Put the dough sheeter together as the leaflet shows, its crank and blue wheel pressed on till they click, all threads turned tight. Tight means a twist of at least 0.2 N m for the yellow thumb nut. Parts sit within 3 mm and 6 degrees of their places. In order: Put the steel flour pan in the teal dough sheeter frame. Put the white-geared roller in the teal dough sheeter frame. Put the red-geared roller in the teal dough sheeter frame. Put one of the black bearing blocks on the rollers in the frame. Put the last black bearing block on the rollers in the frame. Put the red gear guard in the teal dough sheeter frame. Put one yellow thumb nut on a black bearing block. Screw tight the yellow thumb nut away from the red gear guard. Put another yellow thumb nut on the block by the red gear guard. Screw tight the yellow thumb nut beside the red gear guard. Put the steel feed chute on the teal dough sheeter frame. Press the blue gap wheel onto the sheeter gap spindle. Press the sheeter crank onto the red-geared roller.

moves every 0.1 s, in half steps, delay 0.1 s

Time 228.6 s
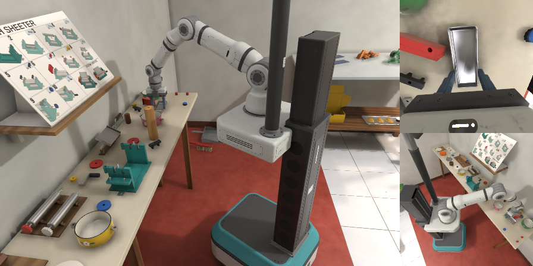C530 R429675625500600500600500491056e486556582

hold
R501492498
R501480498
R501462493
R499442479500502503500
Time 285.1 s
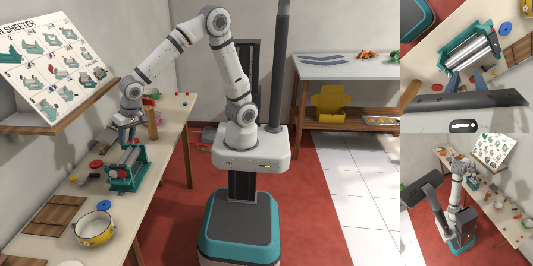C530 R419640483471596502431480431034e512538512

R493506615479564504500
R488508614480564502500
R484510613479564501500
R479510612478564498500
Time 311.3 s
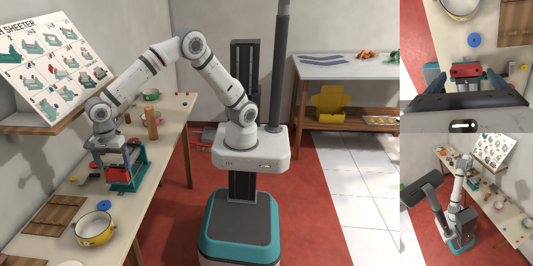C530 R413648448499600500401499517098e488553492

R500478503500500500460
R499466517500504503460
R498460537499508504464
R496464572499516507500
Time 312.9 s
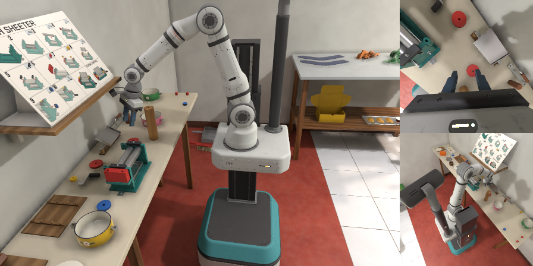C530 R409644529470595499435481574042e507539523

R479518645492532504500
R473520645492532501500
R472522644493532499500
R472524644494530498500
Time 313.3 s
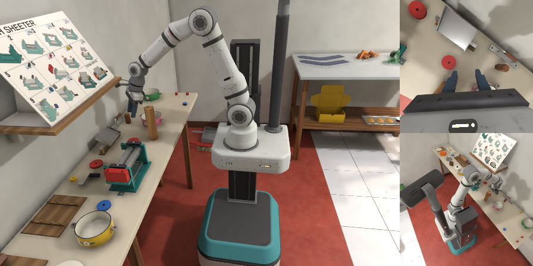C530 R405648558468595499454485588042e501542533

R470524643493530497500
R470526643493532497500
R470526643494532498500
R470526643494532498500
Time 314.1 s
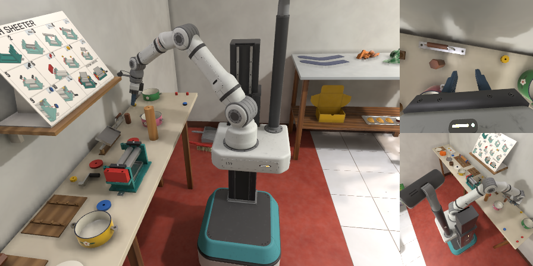C530 R395658615471596502495496600042e481561561

R477524625496526499500
R480518602497522500500
R484514580497518500500
R489508552500512500500
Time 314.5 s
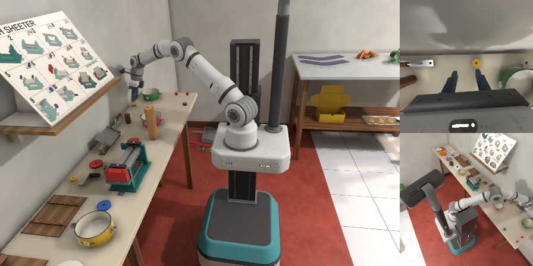C530 R391662639473596504512499599042e474578576

R492506532500508500500
R497502513
R499500504
hold
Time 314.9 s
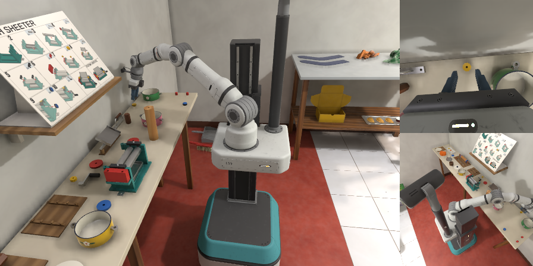C530 R389664645473596505517500599042e472585581

hold
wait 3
R497512500
R494528501
R490546502
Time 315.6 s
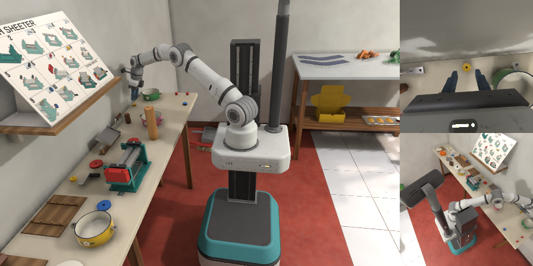C530 R389666645473596505517500599042e471586581

R487554503
R489546501
R492534501
R494514501
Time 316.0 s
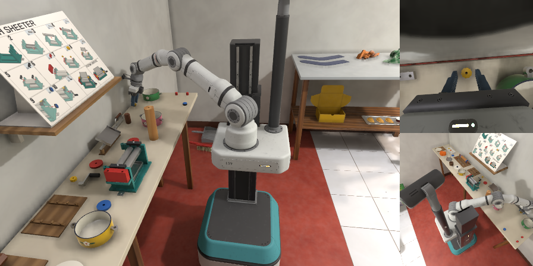C530 R387675645473596505517500599042e469591582

hold
hold
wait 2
R500500500500500500472
hold
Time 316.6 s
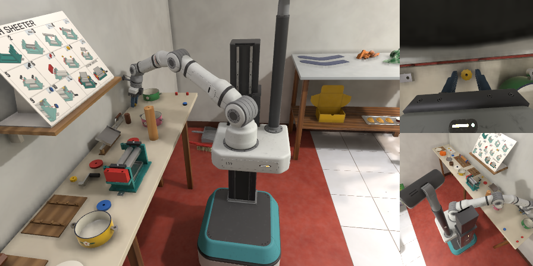C530 R386676645473596505517500599042e469592583

hold
hold
hold
hold
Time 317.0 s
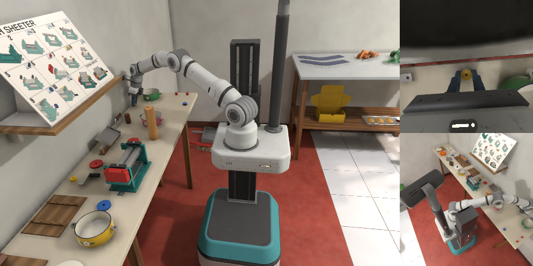C530 R386676645473596505517500599025e469592583

R500498500
R500488500
R503474497
R505456484500496500500
R510448462500490500500
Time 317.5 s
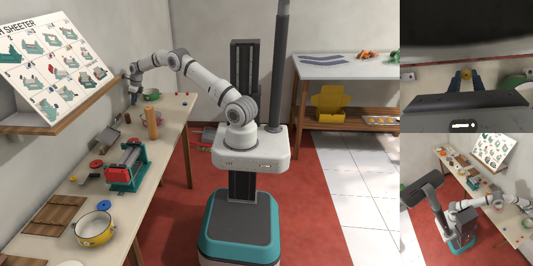C530 R387671644473596505516500599025e470589581

R516448429501480498500
R526456398501470498500
R532464374501464498500
R535470367500462497500
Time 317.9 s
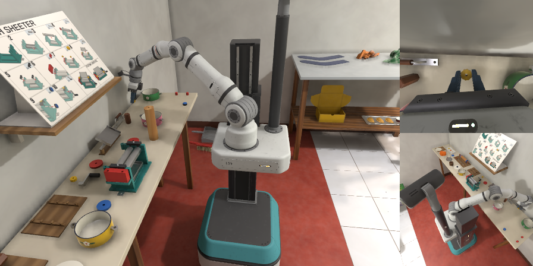C530 R390663630473596502501499600025e473577574

R533472363501460496500
R533472363501460498500
R533470363501460498500
R534470365500460500500
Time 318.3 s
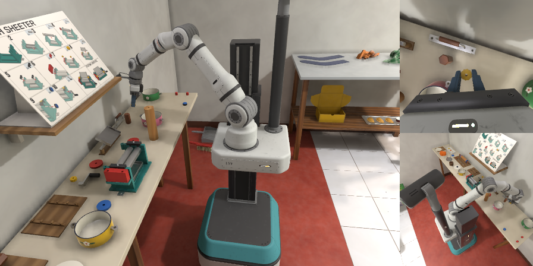C530 R397658602474596496475497597025e481561560

R531470363500460500500
R531470363500460500500
R531470363500460500500
R532472364500460500500
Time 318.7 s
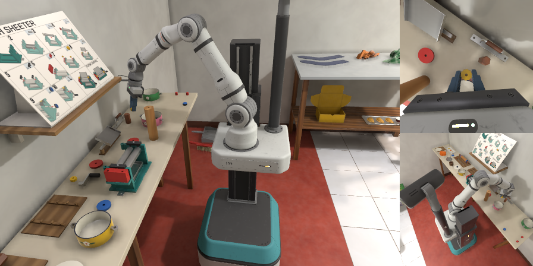C530 R403651575476597490449496586025e489550546

R532474364500460503500
R535474364500460503500
R535474364499460504500
R535476364497460503500
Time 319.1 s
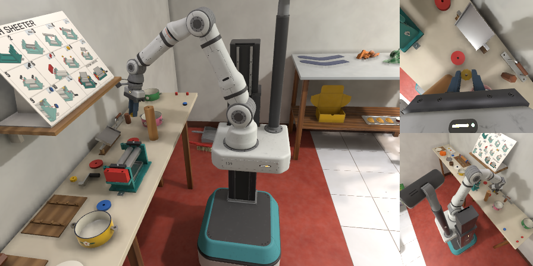C530 R410646548478596485428494569025e499543535

R535476364499458502500
R532474364498458499500
R528472363500458497500
R527474365497460495500
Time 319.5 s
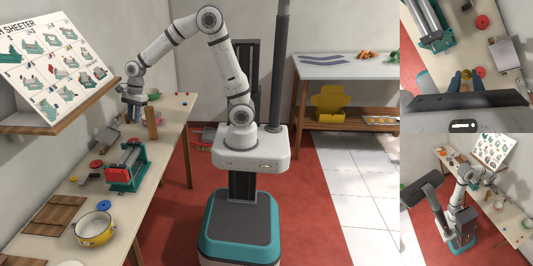C530 R417641521482596479412494546025e507539526

R521478375497462495500
R515486392495466493500
R509504415496474492500
R505520437498482493500
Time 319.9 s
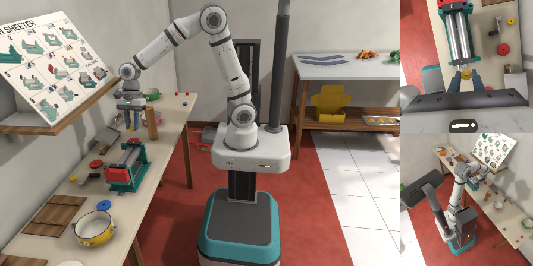C530 R421638497492596474403498523025e509538520

R502528466498490496500
R500524487
hold
hold
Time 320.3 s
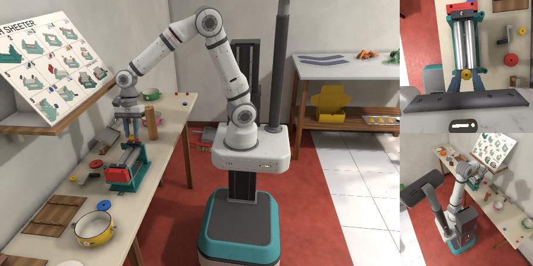C530 R421643491496596473401500517025e505540518

R500500500
hold
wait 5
R502506501
R500512503
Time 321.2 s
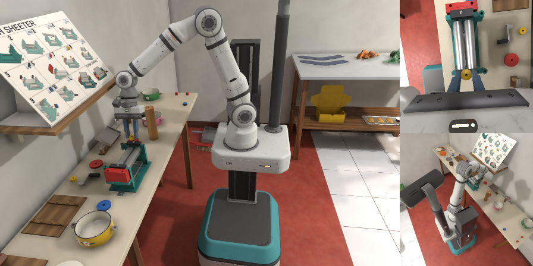C530 R421643491496596473401500517025e504540518

R500514503502500501500
R499512502
R500508500
R498506499
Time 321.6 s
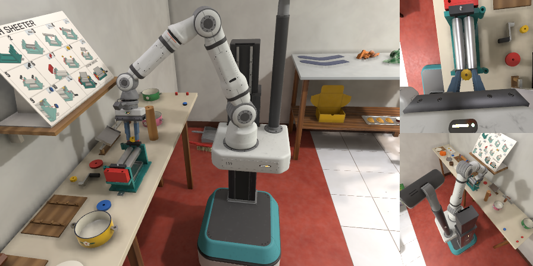C530 R421646492495596474401500517025e503540518

R498504499
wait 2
R498504499500510500500
R498504499500520500500
R497504500500530500500
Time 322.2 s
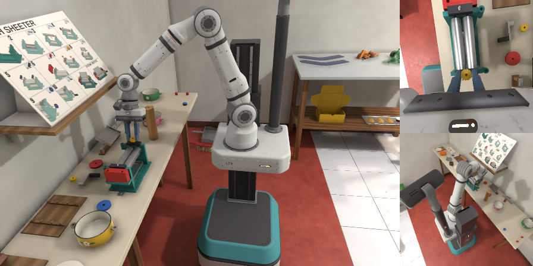C530 R421646492494596474402500521025e503540518

R497504500500540500500
R497504500500552500500
R497504500500560500500
R497504500500564500500
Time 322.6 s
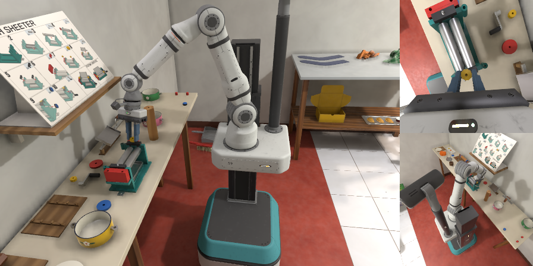C530 R421646492487596476412500548025e506539518

R497504500500566500500
R497504503500566500500
R497504503500566500500
R497504503500566500500
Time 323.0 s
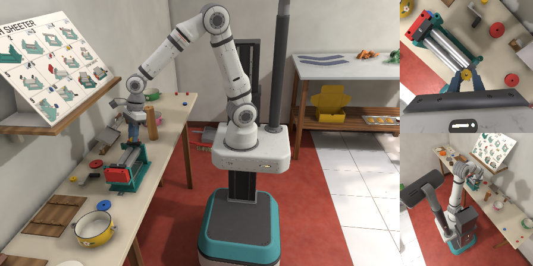C530 R421646492478596484442500581025e510538517

R497504503500566500500
R497504503500566500500
R497504503500564500500
R497504503500564500500
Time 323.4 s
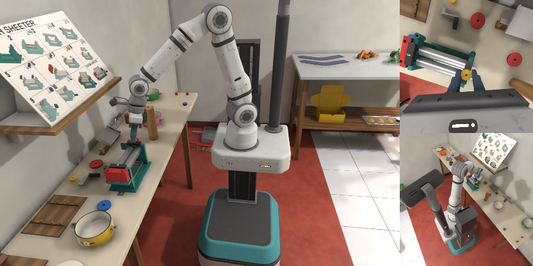C530 R421646492473596495482500598025e512538516

R499504504500566500500
R499504504501566498500
R498504506501566498500
R498502506500566500500
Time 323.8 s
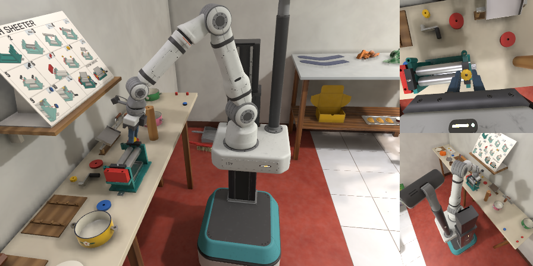C530 R421646492474596507526500597025e511538514

R498502506502566501500
R499502504503566500500
R499502504501566498500
R499500504500566500500
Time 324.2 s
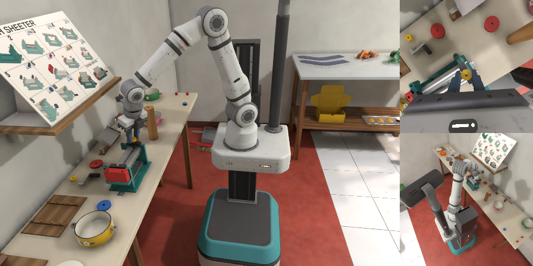C530 R421646492480596518569501572025e507540510

R499500504502564501500
R499500504503564500500
R499500504503566500500
R499498504500566500500
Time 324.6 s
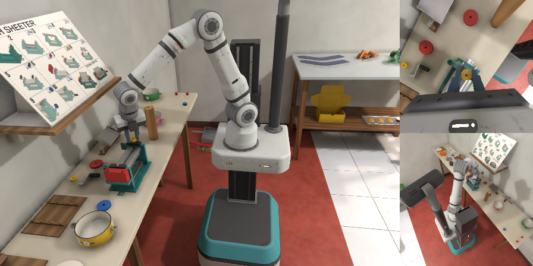C530 R421646492489596524591500541025e503541508

R499498504500564500500
R499498504503558500500
R499496504503548500500
R499496504502530501500
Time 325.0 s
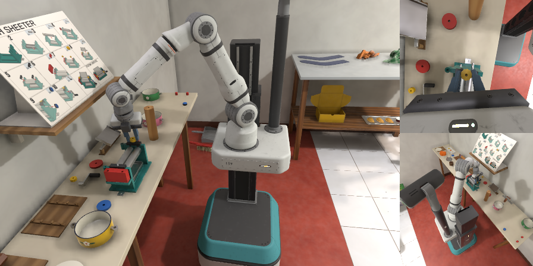C530 R422646492500596527600500500025e498544507

R499496504500512500500
hold
hold
R500500500
hold
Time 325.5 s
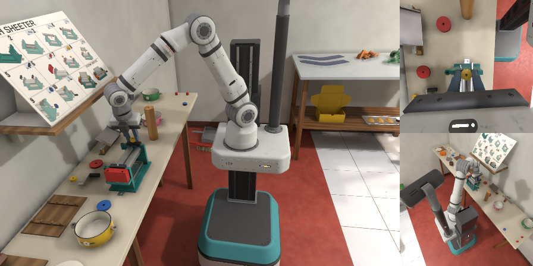C530 R422646492502596527600500492025e497544506

hold
hold
R500500500500500500513
hold
hold
